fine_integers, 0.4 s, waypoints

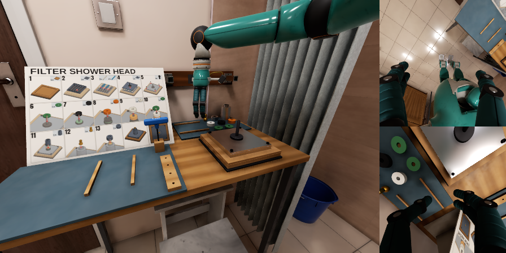R 440 -488 111, -2 0 -100, -45 89 1, 41, tips 0 -30 145, 12 29 147, -12 29 146. L 342 184 389, 0 -7 -100, 4 -100 7, 126, tips 0 75 145, 12 -74 147, -12 -74 147. Base. Head -52 22. Camera 165 -73 250, 58 -73 -37, -78 -62 0
44039,-48832,11051,7209,-30354,-120,4127,0,-2969,14537,1151,2860,14650,-1151,2876,14647,34164,18414,38891,30675,658,-45,12610,0,7514,14544,1151,-7404,14656,-1152,-7404,14655,0,0,0,-9002,3828

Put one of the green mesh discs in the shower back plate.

41263,-59447,5599,3586,-31446,-167,4112,0,-2981,14534,1152,2872,14644,-1152,2888,14640,34156,18388,38907,30683,660,-49,12610,0,7514,14544,1152,-7404,14656,-1151,-7404,14655,5,-5,-2,-8995,3827
